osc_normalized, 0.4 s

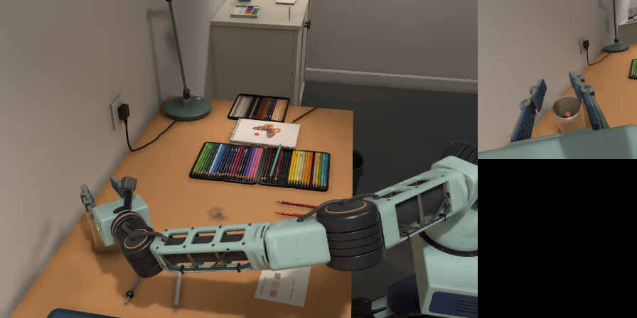R 779 56 174, 64 -75 -15, -76 -65 0, 53. Camera 315 875 822, 16 -83 -54, -98 -19 0

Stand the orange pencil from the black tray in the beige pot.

[-0.160, 0.184, 0.280, -0.002, -0.001, -0.006, -0.76]
